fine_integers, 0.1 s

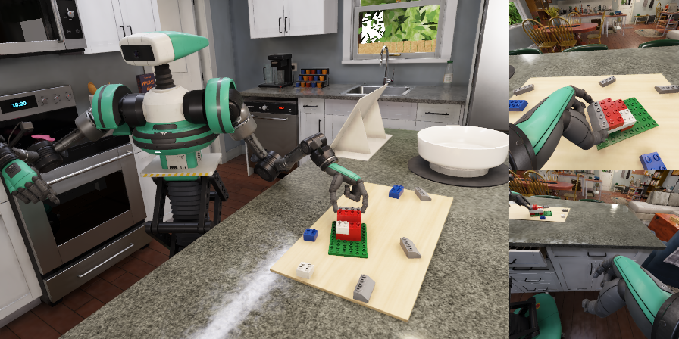R 419 -223 1077, -34 37 -87, 74 67 -1, 31, tips 15 15 124, 15 79 125, 7 44 74, -10 40 66, -21 39 60. L 326 600 987, 53 -5 -85, -14 -99 -3, 36, tips 18 -14 124, 17 -85 124, 6 -45 63, -10 -43 56, -22 -42 51. Base. Camera 1230 483 1468, -92 -14 -36, -13 99 -7
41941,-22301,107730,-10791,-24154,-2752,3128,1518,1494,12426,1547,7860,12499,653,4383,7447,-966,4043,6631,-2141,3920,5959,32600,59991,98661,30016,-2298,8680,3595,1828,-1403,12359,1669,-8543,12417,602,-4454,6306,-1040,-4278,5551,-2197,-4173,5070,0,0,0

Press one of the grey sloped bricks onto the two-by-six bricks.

42224,-21991,107724,-10801,-24144,-2697,3151,1556,1542,12427,1543,7866,12497,652,4382,7491,-969,4046,6673,-2108,3848,5958,32767,60216,97383,29751,-1945,8249,2093,1930,-5596,11034,2097,-3631,10929,603,-4460,6303,-1063,-4305,5516,-2127,-4088,5138,7,-4,0
